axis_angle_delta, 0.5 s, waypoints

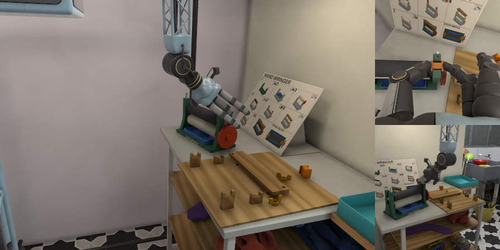R 650 428 163, 72 16 -67, 24 -97 3, 22, tips 0 -25 175, 30 99 175, 0 21 177, -30 99 175. Camera 203 -541 471, 28 90 -33, 96 -29 3

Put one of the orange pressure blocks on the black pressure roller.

position: 0.0 0.0 -0.1; rotation: -0.49 0.87 0.06 0.1; gripper: 2.4; thumb: 0.0 -0.1 0.0; index: 0.0 0.0 0.0; middle: 0.0 0.1 0.0; ring: 0.0 0.0 0.0
